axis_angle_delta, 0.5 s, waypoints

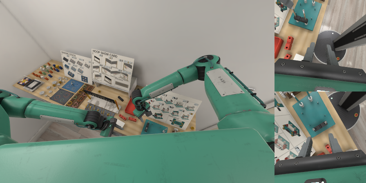R 349 -70 193, -26 -23 -94, -68 74 1, 45. L 263 96 202, -18 -60 -78, -95 30 -1, 30. Base. Camera 128 -3 838, 58 -4 -82, -6 -100 0

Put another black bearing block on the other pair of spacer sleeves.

right position: 6.1 5.1 6.5; rotation: -0.01 0.05 -1.00 43.8; gripper: 3.8
left position: 0.0 0.0 0.0
